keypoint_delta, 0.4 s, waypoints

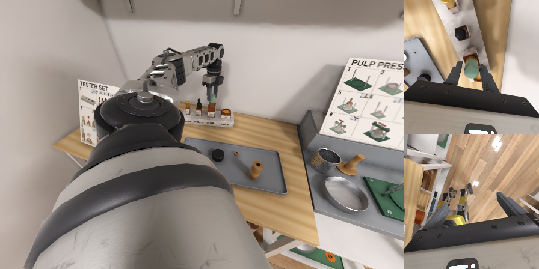R 338 154 -246, 0 100 0, 37 0 -93, 110. L 53 360 670, -1 100 0, 65 1 76, 42. Base. Head 68 43. Camera 516, 0 69 73, 100 0 0

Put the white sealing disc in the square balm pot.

R500500500 L499475495499500499499499500 B500500500 E500500
